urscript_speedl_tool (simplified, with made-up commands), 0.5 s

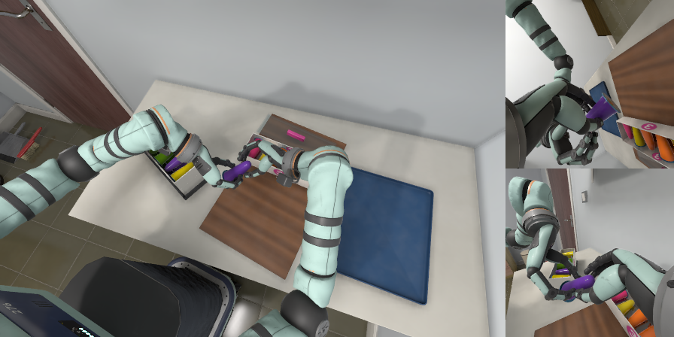R -42 497 240, -73 66 -16, -29 -9 95, 31, tips 13 17 105, 18 60 106, 3 61 105. L -71 514 231, 62 71 33, -36 -11 92, 22, tips 13 -22 104, 18 -57 105, 3 -56 105. Base. Camera 760, -4 91 42, 100 5 0

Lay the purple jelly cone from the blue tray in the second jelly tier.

right: speedl(in_tool([-0.013, -0.015, -0.082, -0.02, -0.08, 0.07]), a=5)
right: rq_move(137)
right: set_thumb([0.000, 0.000, 0.000])
right: set_index([0.000, 0.000, 0.000])
right: set_middle([0.002, 0.001, 0.000])
left: speedl(in_tool([0.043, 0.053, -0.014, 0.02, 0.14, -0.09]), a=5)
left: rq_move(234)
left: set_thumb([0.000, 0.000, 0.000])
left: set_index([0.000, 0.000, 0.000])
left: set_middle([0.000, 0.000, 0.000])
set_base([0.000, 0.000, 0.000])
